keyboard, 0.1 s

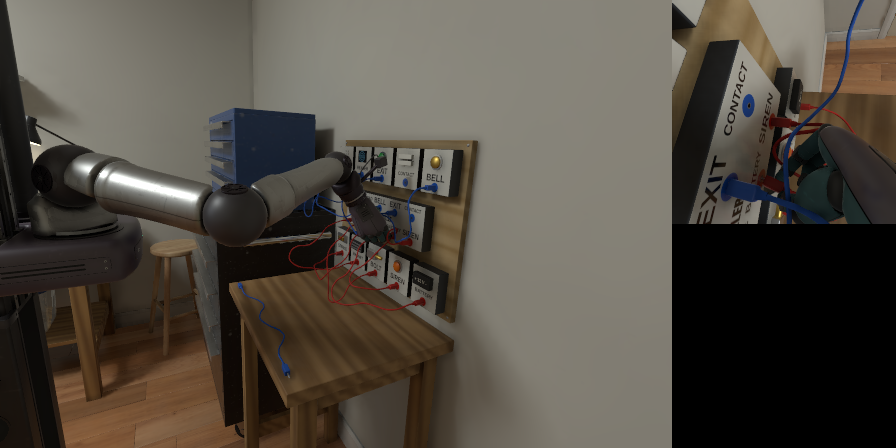R 143 230 892, 41 59 69, 38 58 -72, 0, tips 5 38 123, 16 59 126, 7 44 69, -10 41 61, -22 40 55. Base. Camera 456, 1 23 97, 100 -4 0

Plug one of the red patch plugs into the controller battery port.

> a1 f1 s1 little 0 1 -1
